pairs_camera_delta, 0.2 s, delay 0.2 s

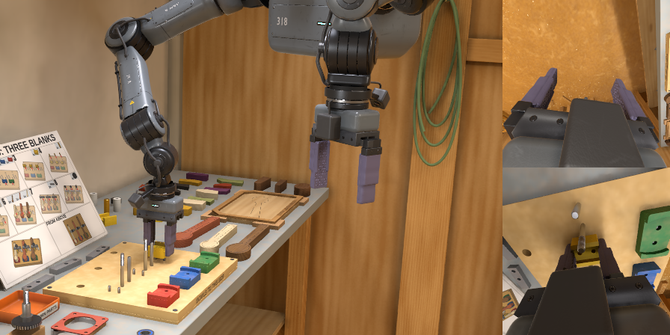R -209 185 1652, -4 98 22, 94 11 -31, 39. L 138 30 1106, -4 98 21, -59 -20 78, 94. Base. Camera 1456, 4 -98 -22

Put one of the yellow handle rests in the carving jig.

R: position x=+0 y=+12 z=+3 rotation rx=-0.1 ry=+0.0 rz=+0.0 grip=-39 | L: position x=+0 y=+0 z=+0 | base forward=+0 left=+0 turn_left=+0.0
